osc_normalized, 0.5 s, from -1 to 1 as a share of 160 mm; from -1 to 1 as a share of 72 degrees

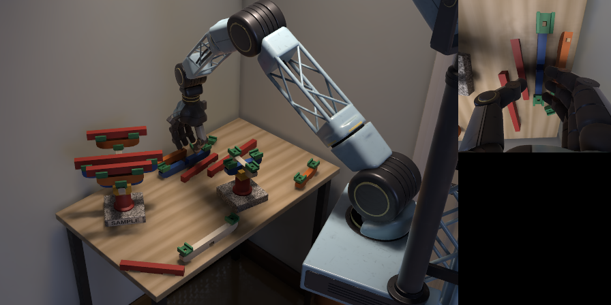R 773 -305 97, 3 -2 -100, 94 -34 3, 34, tips 0 -27 176, 30 28 178, 0 31 178, -30 27 178. Camera -102 1186 1226, 36 -74 -56, -89 -45 1

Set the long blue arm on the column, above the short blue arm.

[0.134, 0.126, -0.094, -0.006, -0.021, 0.009, 0.61, 0.000, -0.005, 0.000, 0.000, -0.019, 0.000, 0.000, -0.056, 0.000, 0.000, -0.031, 0.000]
